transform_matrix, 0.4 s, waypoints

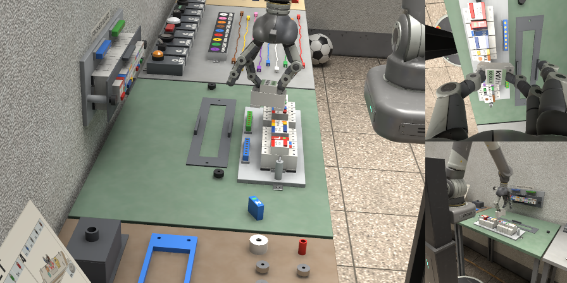R 398 -118 181, 4 11 -99, 99 -13 2, 37, tips 0 -32 175, 30 95 176, 0 28 177, -30 95 176. Camera 418 1530 837, 7 -89 -45, -100 -9 4
matrix: 0.125 0.991 0.038 0.398 0.985 -0.129 0.114 -0.118 0.118 0.023 -0.993 0.181; gripper: 0.037; thumb: 0.000 -0.032 0.175; index: 0.030 0.095 0.176; middle: 0.000 0.028 0.177; ring: -0.030 0.095 0.176

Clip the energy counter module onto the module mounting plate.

matrix: -0.005 1.000 0.012 0.365 0.993 0.003 0.121 -0.121 0.121 0.013 -0.993 0.166; gripper: 0.022; thumb: 0.000 -0.001 0.163; index: 0.030 0.095 0.177; middle: 0.000 -0.018 0.154
